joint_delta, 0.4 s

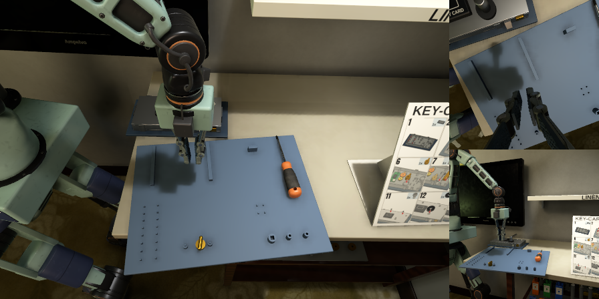R joints 18 17 36 125 -14 42 -70, 392 98 124, 0 1 -100, 99 12 0, 13. Torso joints 310. Base. Camera 506 -228 613, -7 59 -81, 99 17 3

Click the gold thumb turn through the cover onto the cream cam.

R608552443468470483368500 B500500500
